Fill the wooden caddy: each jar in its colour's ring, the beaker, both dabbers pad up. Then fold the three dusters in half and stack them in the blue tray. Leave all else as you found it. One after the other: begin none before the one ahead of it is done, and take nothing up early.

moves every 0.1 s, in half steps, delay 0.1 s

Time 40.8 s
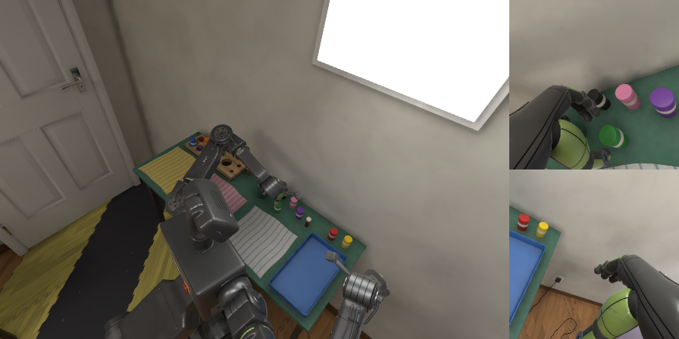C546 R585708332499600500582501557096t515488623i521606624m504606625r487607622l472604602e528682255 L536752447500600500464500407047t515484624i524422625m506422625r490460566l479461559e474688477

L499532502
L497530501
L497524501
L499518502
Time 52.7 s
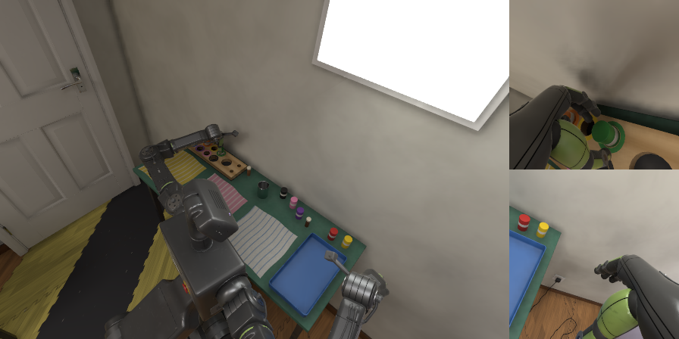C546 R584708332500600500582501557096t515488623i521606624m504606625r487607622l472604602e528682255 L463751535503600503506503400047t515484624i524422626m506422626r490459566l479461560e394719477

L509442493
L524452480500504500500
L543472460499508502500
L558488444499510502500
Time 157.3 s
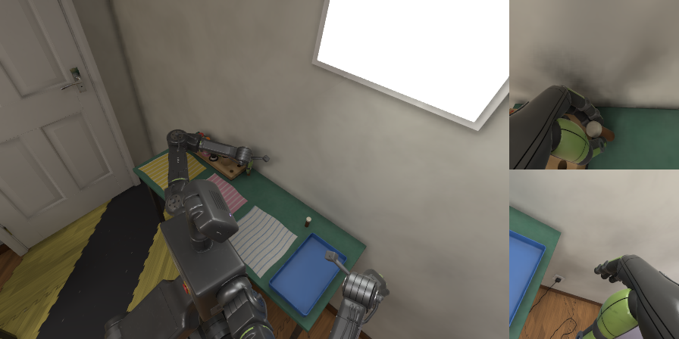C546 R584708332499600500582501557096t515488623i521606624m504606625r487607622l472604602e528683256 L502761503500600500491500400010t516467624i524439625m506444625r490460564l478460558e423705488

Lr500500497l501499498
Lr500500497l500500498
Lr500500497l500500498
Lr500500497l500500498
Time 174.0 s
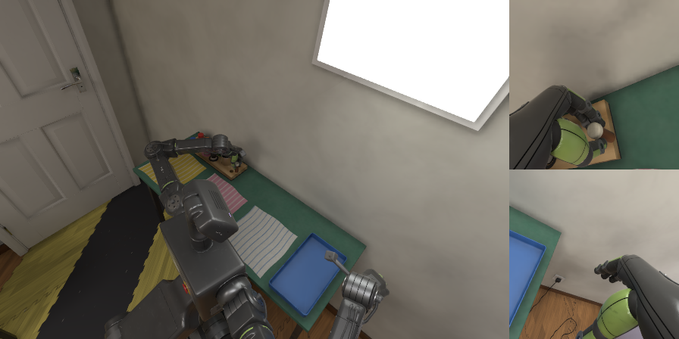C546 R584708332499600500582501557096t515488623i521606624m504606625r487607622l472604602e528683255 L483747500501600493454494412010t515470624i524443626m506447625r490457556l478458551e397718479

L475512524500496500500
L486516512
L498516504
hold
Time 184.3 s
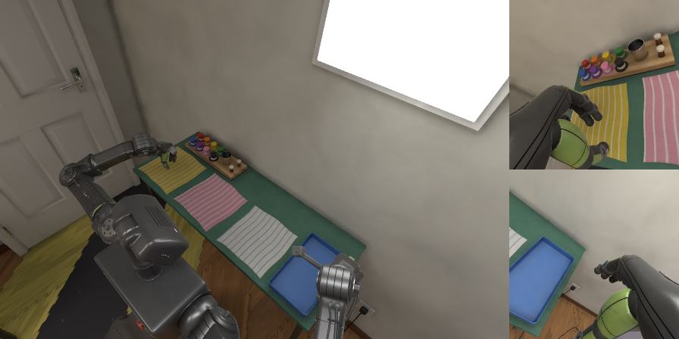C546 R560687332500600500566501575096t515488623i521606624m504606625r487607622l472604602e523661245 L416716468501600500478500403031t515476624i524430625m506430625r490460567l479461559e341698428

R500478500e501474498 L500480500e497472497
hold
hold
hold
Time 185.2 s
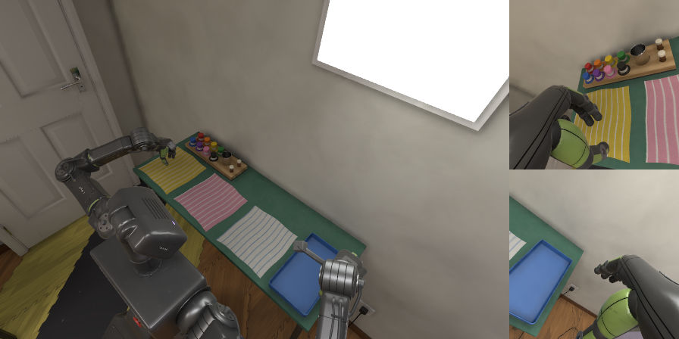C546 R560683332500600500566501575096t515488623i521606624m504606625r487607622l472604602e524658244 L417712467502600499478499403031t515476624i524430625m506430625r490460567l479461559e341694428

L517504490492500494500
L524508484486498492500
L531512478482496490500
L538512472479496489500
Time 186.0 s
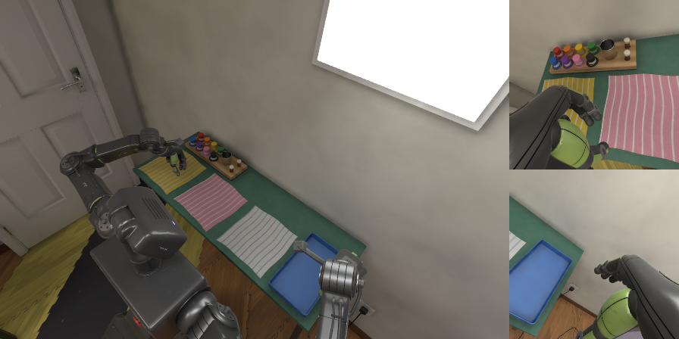C546 R560683332500600500566501575096t515488623i521606624m504606625r487607622l472604602e524658244 L432717453519593468482471406031t515476624i524430625m506430625r490460567l479461559e346690433

L557510437452484486500
L558508429446482490500
L559504423440478492500
L556500419434474496500
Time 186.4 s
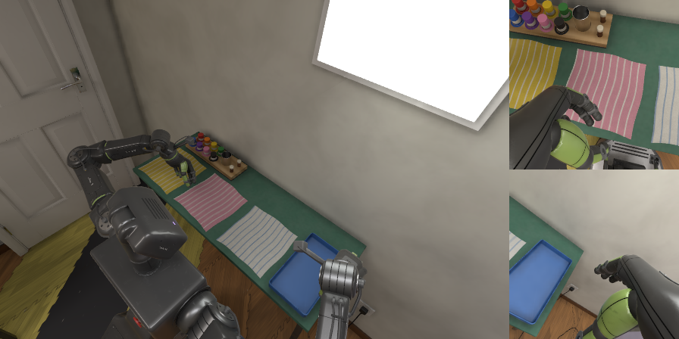C546 R560683332500600500566501575096t515488623i521606624m504606625r487607622l472604602e524658244 L445719436533571438491437423031t515476624i524430625m506430625r490460567l479461559e352686438

L555494417429470503500
L555488415424466509500
L554482412421464517500
L553476416417464526500e551504528
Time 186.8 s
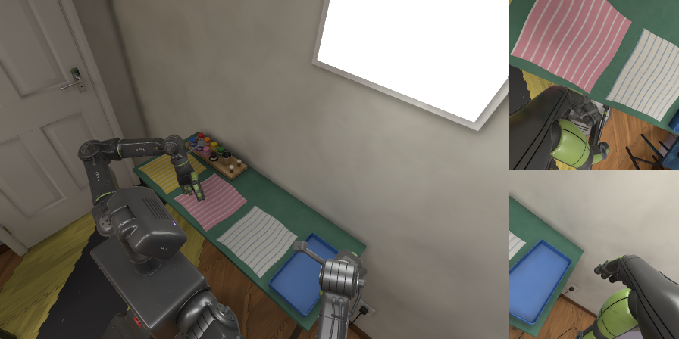C546 R560683332500600500566501575096t515488623i521606624m504606625r487607622l472604602e524658244 L458715417549533419511406468031t515476624i524430625m506430625r490460567l479461559e361684444

L551472420414464535500
L552468424411464547500
L551464430409464557500
L552460437408466563500
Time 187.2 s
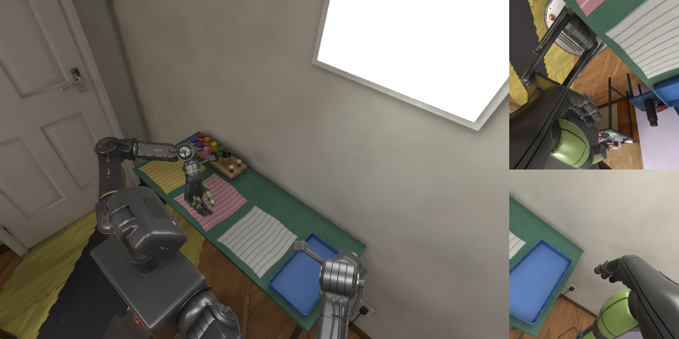C546 R560683332500600499566501575096t515488623i521606624m504606625r487607622l472604602e524658244 L471707400566500425543418538031t515476624i524430625m506430625r490460567l479461559e374686449

L554460445408472570500
L557458452407476576500
L563458464408478579500e559536514
L571460476411480577500e558540511
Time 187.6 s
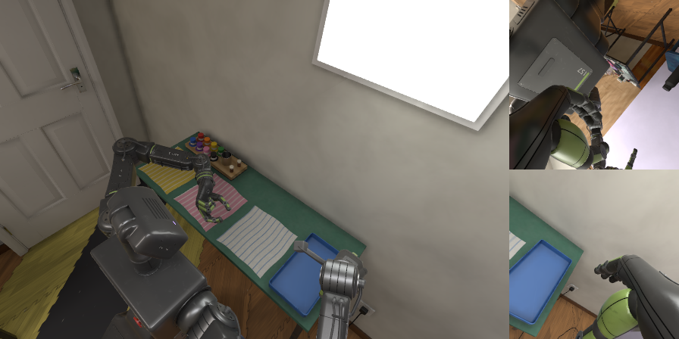C546 R560683332500600500566501575096t515488623i521606624m504606625r487607622l472604602e524658244 L484698390582497442557492582031t515476624i524430625m506430625r490460567l479461559e387691453

L581464489414478575500e555532508
L592474502420472571500e550530504
L600488514432464564500e549526501
L596504525449460554500e537520500
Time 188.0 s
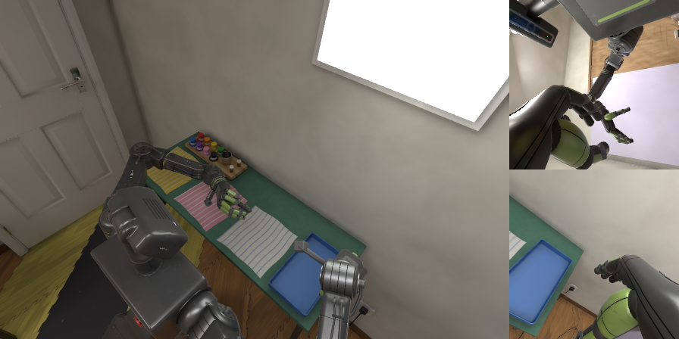C546 R560683332500600500567501575096t515488623i521606624m504606625r487607622l472604602e524658244 L505693390589514457524564573031t515476624i524430625m506430625r490460567l479461559e399696454

L583522531466458549500e529518499
L567532532481460546500e522514499
L550546530490464544500e520512498
L537550524497468544500
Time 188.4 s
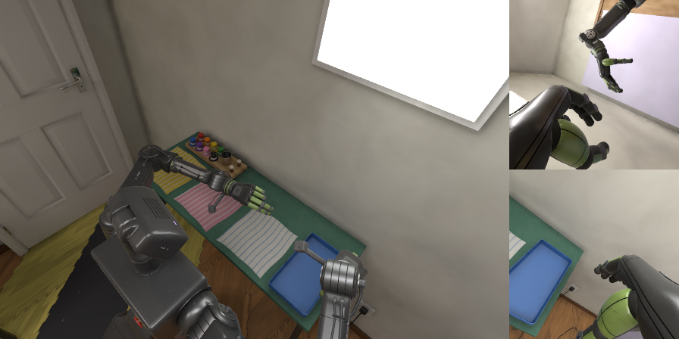C546 R560683332499600500566501575096t515488623i521606624m504606625r487607622l472604602e524658244 L521702397589541478479577560031t515476624i524430625m506430625r490460567l479461559e405699454

L525556519500474546500
L511560515503480545500e519508497
L499560508505484545500e516508498
L487560501507490546500e519504497
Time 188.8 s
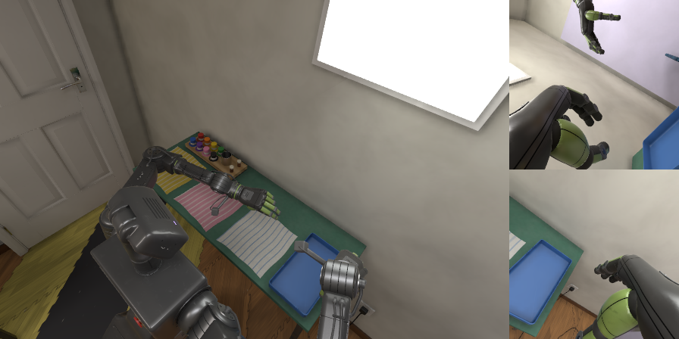C546 R561683332499600500566501575096t515488623i521606624m504606625r487607622l472604602e524658244 L523716400571570491445563554031t515476624i524430625m506430625r490460567l479461559e409700454

L479556498505494545500e516502498
L471554492505498544500e516502498
L465548490506500542500e513502499
L462540488505502539500e517502496
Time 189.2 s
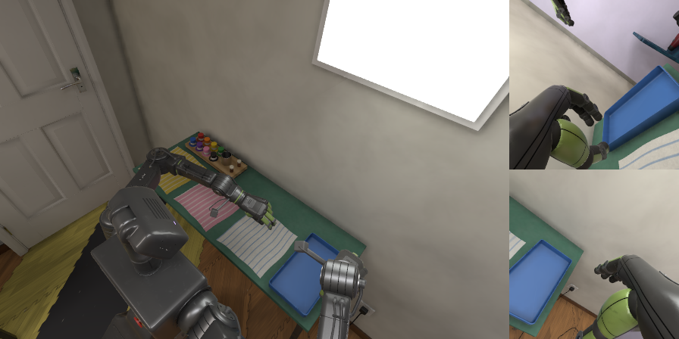C546 R561683332499600500566501575096t515488623i521606624m504606625r487607622l472604602e524658245 L517729399545589496426539555031t515476624i524430625m506430625r490460567l479461559e413701453

L458536487504506536500e512502498
L457532488506508533500e509502499
L457524488505508530500e512500498
L460518487504508528500e512498498
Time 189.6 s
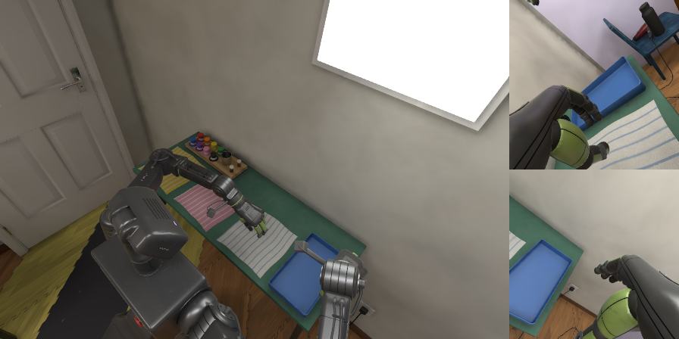C546 R560683332499600500566501575096t515488623i521606624m504606625r487607622l472604602e524658245 L506737396518598498422516561031t515476624i524430625m506430625r490460567l479461559e415701453

L463516489505508524500e512502497
L469512491505508519500e510504498
L473508493502506516500
L477506497501504513500
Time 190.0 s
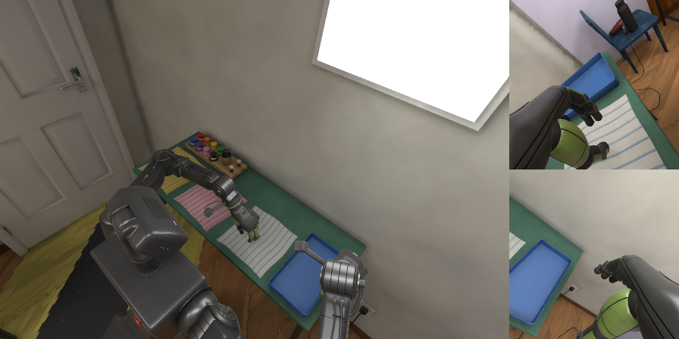C546 R560683332499600500566501575096t515488623i521606624m504606625r487607622l472604602e524658244 L499740394505600500424504564031t515476624i524430625m506430625r490460567l479461559e417702452

L482502497501504509500
L488500497501504507500
hold
L497500501500500500500
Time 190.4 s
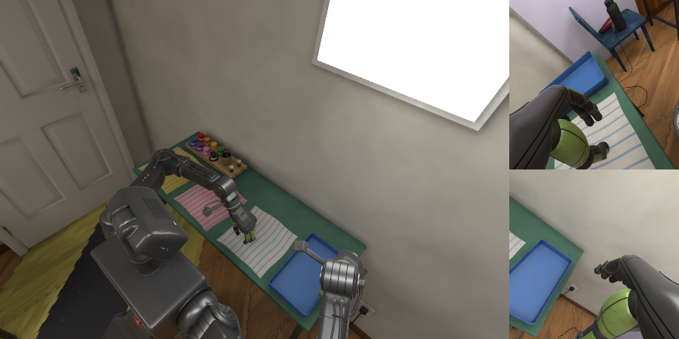C546 R560683332499600500566501575096t515488623i521606624m504606625r487607622l472604602e524658244 L497740394500600500425499566031t515476624i524430625m506430625r490460567l479461559e418701452

L499500502
hold
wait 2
L496498500
hold
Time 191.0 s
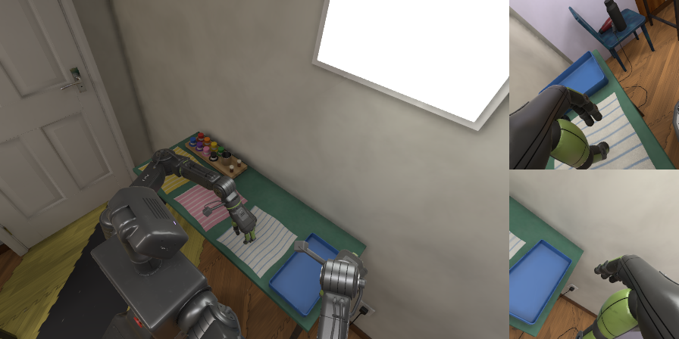C546 R560683332499600500566501575096t515488623i521606624m504606625r487607622l472604602e524658244 L497741394500600500425500566031t515476624i524430625m506430625r490460567l479461559e417701452

L496498500
hold
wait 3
Ri501500500r500487501l500497502
Ri502500500m501500500r500460494l502476507
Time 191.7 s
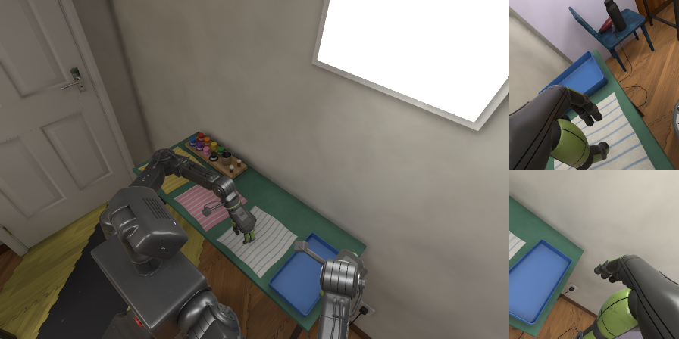C546 R560683332499600500566501575096t515488623i521606624m504606625r487606622l472604602e524658244 L497741394500600500425500566031t515476624i524430625m506430625r490460567l479461559e417701452

Ri502500500m502500500r502439468l506444494
Rm502500500r503450451l507439465
Rr502476453l504463454
Rr501496474l501491465
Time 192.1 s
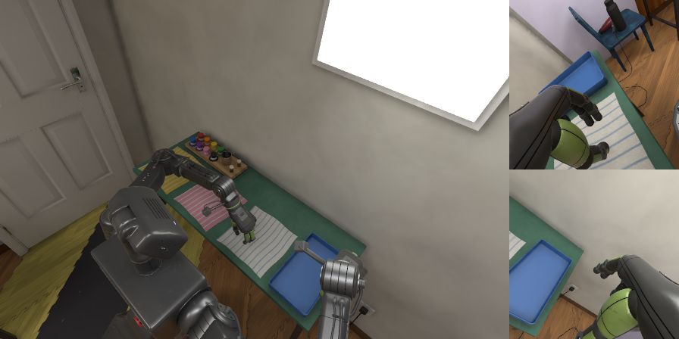C546 R560683332499600500566501575096t515488623i523606624m506606625r490541583l478540584e524658244 L497741394500600500425500566031t515476624i524430625m506430625r490460567l479461559e417701452

Rr500500491l500500488
Rl501500498
Rl501500498
R502500501502498501500l501500498
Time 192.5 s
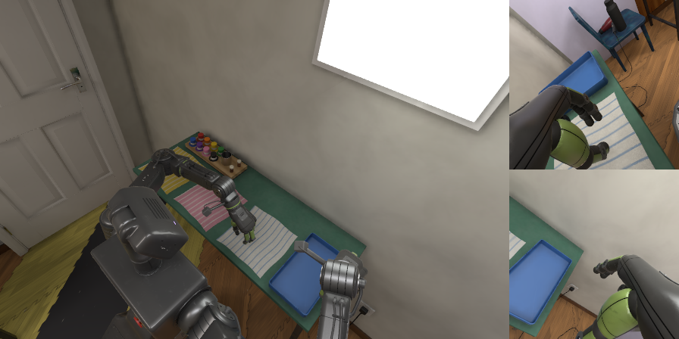C546 R560683332499600500566501575096t515488623i523606624m506606625r490540567l479538563e524658244 L497741394500600500425500566031t515476624i524430625m506430625r490460567l479461559e417701452

R507504499503498503500
R513508499507496505500l500501499
R520512500508494506500l500501499
R523518501510492508500
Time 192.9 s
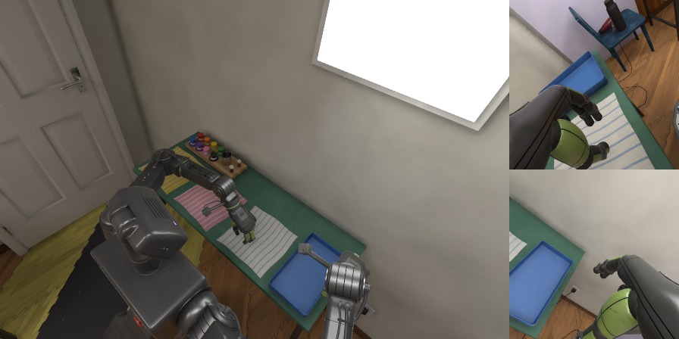C546 R563685332497600503564500576096t515488623i523606624m506606625r490540567l479539560e527663244 L497741394500600500425500566031t515476624i524430625m506430625r490460567l479461559e417701452

R526526505511490511500
R530532511512486512500
R532540518514484513500e541570511
R532548527514482513500e546578519
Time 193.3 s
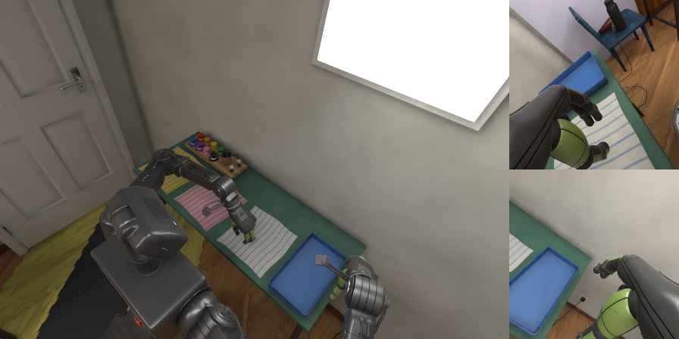C546 R569692334487599511557498582096t515488623i523606624m506606625r490540567l479539560e534676245 L497741394500600500425500566031t515476624i524430625m506430625r490460567l479461559e417701452

R529556538515478511500e547576528
R524560551515474511500e546574539
R516564565513472510500e548576551
R506568578511470509500e550574562
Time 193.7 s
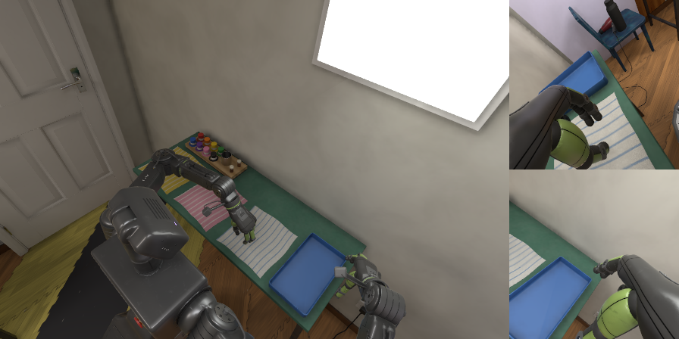C546 R575705343475595519542493590096t515488623i523606624m506606625r490540567l479539560e545693254 L497741394500600500425500566031t515476624i524430625m506430625r490460567l479461559e417701452

R496568592512466507500e545564573
R485566602512462503500e544554586
R472564612509460499500e538550594
R459558617508460497500e534538604
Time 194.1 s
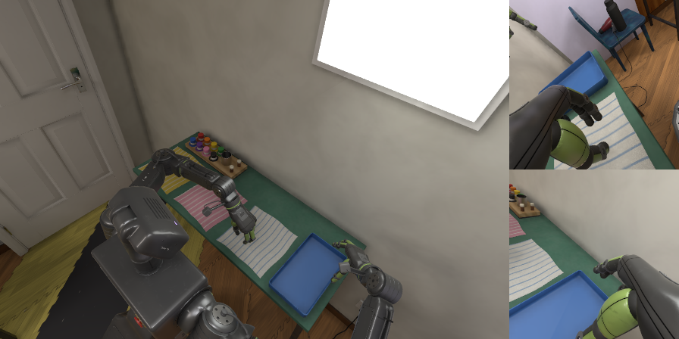C546 R572722368465592517513486598096t515488623i523606624m506606625r490540567l479539560e555706273 L497741394500600500425500566031t515476624i524430625m506430625r490460567l479461559e417701452

R447552621508458492500e527528607
R437546619505458489500e519522610
R430540614504458486500e514508612
R427534606503458484500e506498609
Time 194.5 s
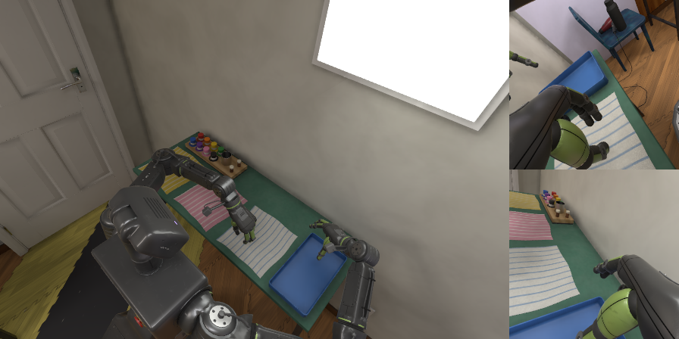C546 R561732391466593510483483597096t515488623i523606624m506606625r490540567l479539560e560710298 L497741394500600500425500566031t515476624i524430625m506430625r490460567l479461559e417701452

R425528596503460482500e499494606
R424524587504460480500e493486599
R429522576503464477500e489480593
R434518568503466477500e484480584
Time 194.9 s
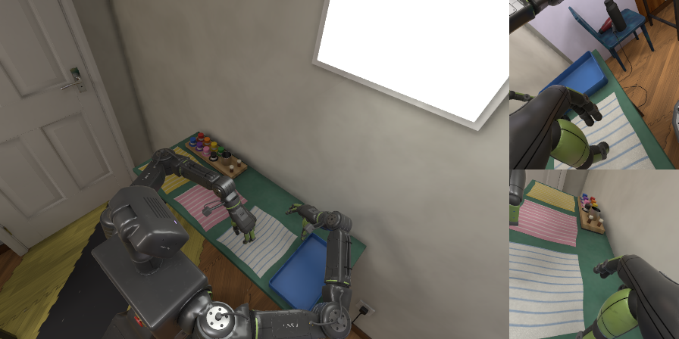C546 R546739411477597503452486586096t515488623i523606624m506606625r490540567l479539560e558707320 L497741394500600500425500566031t515476624i524430625m506430625r490460567l479461559e417701452

R441514558502470479500e482480575
R448510545501474481500e482478564
R457506536501478483500e482478553
R466506529502482486500e483484545
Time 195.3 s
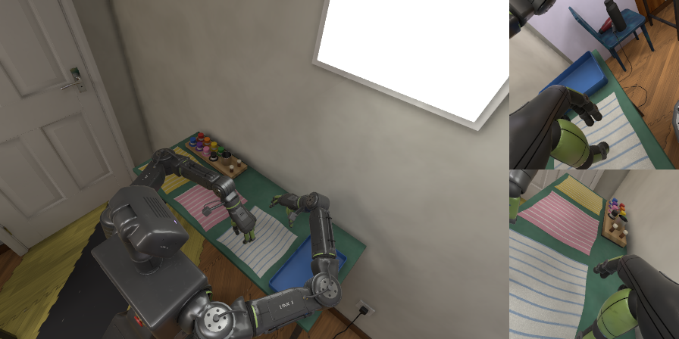C546 R534742423492600500432495573096t515488623i523606624m506606625r490540567l479539560e554703334 L496741394500600500425500566031t515476624i524430625m506430625r490460567l479461559e417701452

R474504521501486487500e485488535
R481502514501490492500e490488524
R491500507502494496500e494494515
hold
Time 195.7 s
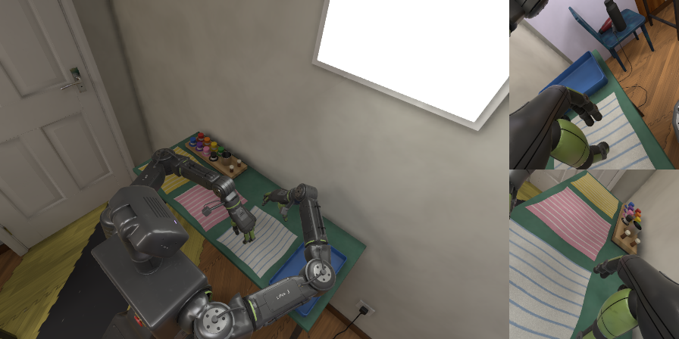C546 R530743427500600500425500566096t515488623i523606624m506606625r490540567l479539560e552700339 L496741394500600500425500566031t515476624i524430625m506430625r490460567l479461559e417701452

hold
hold
hold
R497496497
R497494497
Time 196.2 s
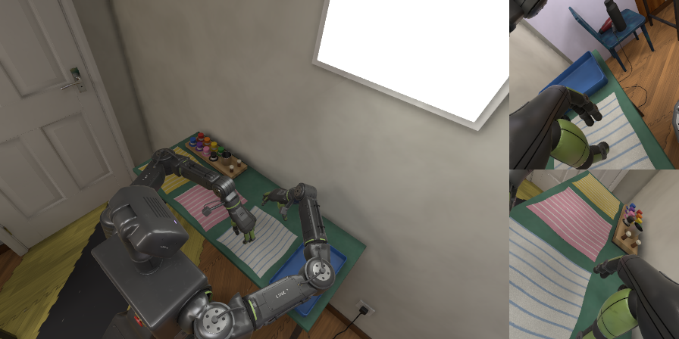C546 R530743427500600500425500566096t515488623i523606624m506606625r490540567l479539560e552700339 L496741394500600500425500566031t515476624i524430625m506430625r490460567l479461559e417701452

hold
hold
R499500497t500501500i500499500m500499500 Lt500502500i500498500m500498500
R499506497t500512501i500485501m500488500 L499506497t500508500i500492500m500492500
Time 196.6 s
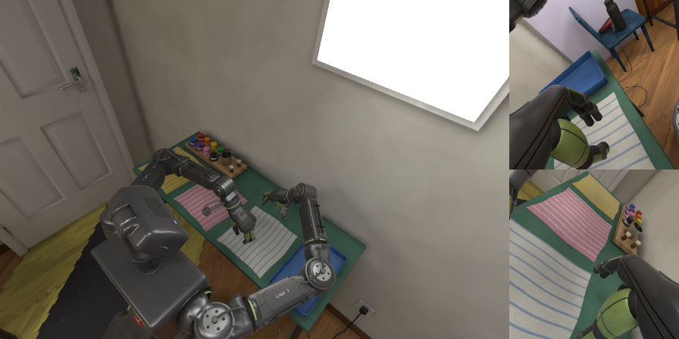C546 R529743427500600500425500566096t515488623i523604625m506606625r490540567l479539560e552700339 L496741394500600500425500566033t515477624i524429625m506429625r490460567l479461559e417701452

R498514499 L501516498
R500522500t500514501i501487500m500488500 L501524498
R500526500t500511500i501489500m500488500 L501528498
R500526500t500512500i500488500m500488500 L502530496
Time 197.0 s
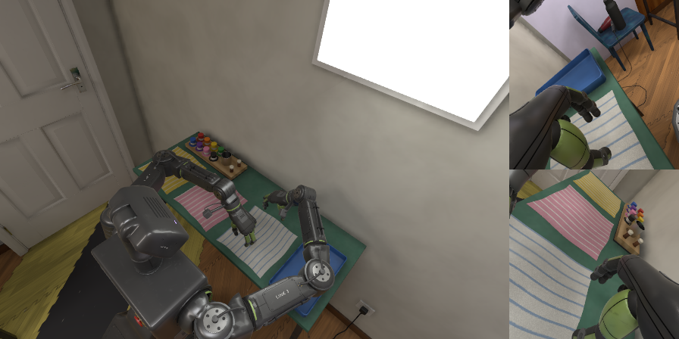C546 R530748427500600500425500566070t515504625i524587625m506591625r490540567l479539560e552703339 L497746394500600500425500566046t515484624i524422625m506422625r490460567l479461559e417704452

R499526502t500512500i500495500m500488500 L502528496
R499526502t500504500i500495500m500495500 L501528498
R500526500t500503500m500495500 L499528497
R500524500t500499500i500499500m500499500 L501528498
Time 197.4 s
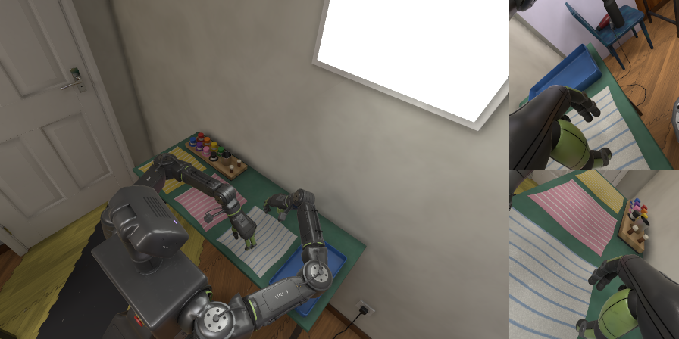C546 R530754428500600500425500566052t515513625i524579625m506580625r490540567l479539560e551706339 L497752393500600500425500566047t515484624i524422625m506422625r490460567l479461559e417707451

R498526499t500510499i499496500m500494499r500500498l500500499 L501528498
R500526500499500497500t500503500i500499500m500499500r500500499l500500499 L501530498
R500524500t501511499i500494500m500494499r500500499 L502528496
R499524502t500497500i500501500m500501500r500500501l500500501 L502528496
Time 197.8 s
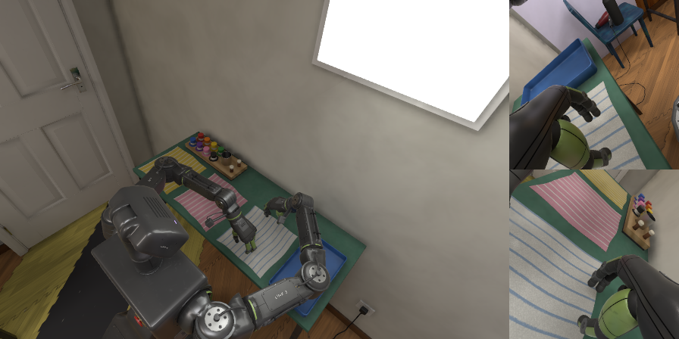C546 R530760428501600500425501566042t515519624i524576625m506576625r490540565l479539559e550709340 L498759393500600500425500566047t515484624i524422625m506422625r490460567l479461559e417711450

R500524500 L501526498
R500520500i500503500 L500522500
R500516500 L500518500
R498512499 L499514497
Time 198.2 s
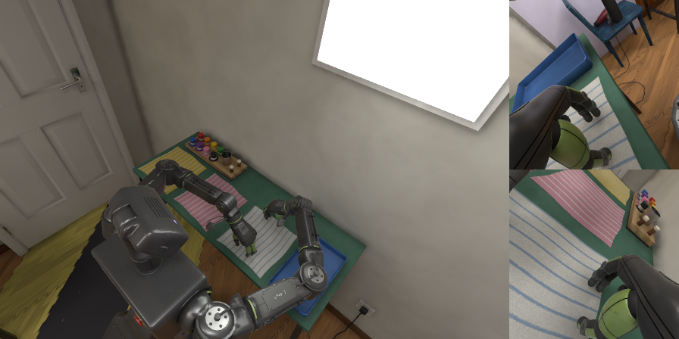C546 R530765429501600500425501566047t515516624i524577625m506577625r490540566l478539560e549712340 L498765393500600500425500566047t515484624i524422625m506422625r490460567l479461559e417714450

R498508499 L499510497
Re499496502 L499504497
hold
hold
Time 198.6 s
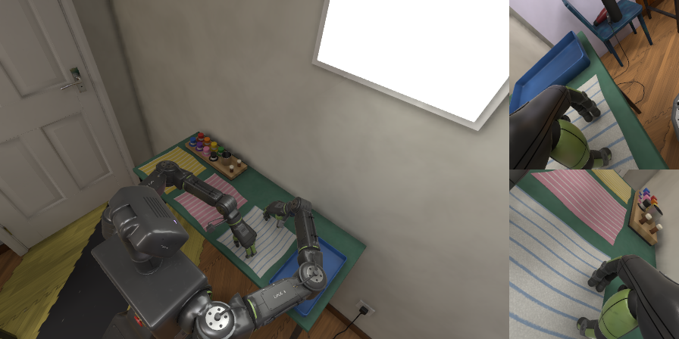C546 R530766429501600500425501566047t515516624i524577625m506577625r490540566l478539560e549711341 L498766393500600500425500566047t515484624i524422625m506422625r490460567l479461559e417715449

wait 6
R498500499 L501500498
R498502499 L501502498
R499504497 L499504497
R501504498 L498504499
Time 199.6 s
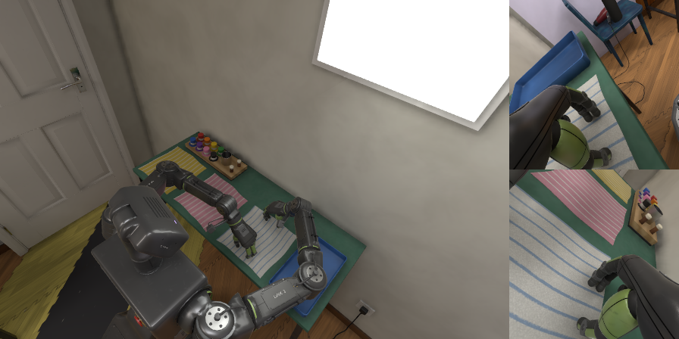C546 R530767429501600500425501566047t515516624i524577625m506577625r490540566l478539560e549712341 L498767393500600500425500566047t515484624i524422625m506422625r490460567l479461559e417715449

R500504500 L498506499
R498504499 L498506499
R499504497 L499504497
R499504497 L498506499
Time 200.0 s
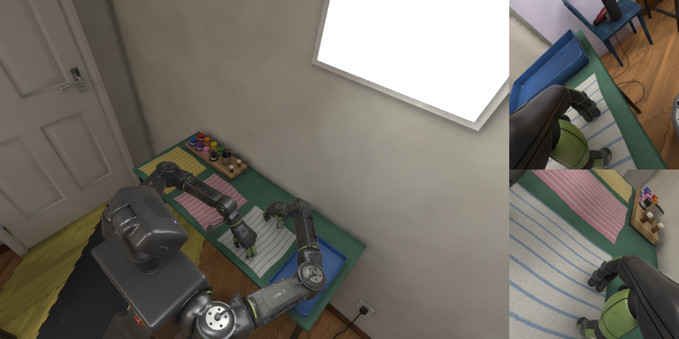C546 R530768429501600500425500566047t515516624i524577625m506577625r490540566l478539560e549713341 L498768393500600500425500566047t515484624i524422625m506422625r490460567l479461559e417716449

R499506497m500501501
L498506499
Rm501501501
Rt500501501
Rm501502501
Ri500501500
hold
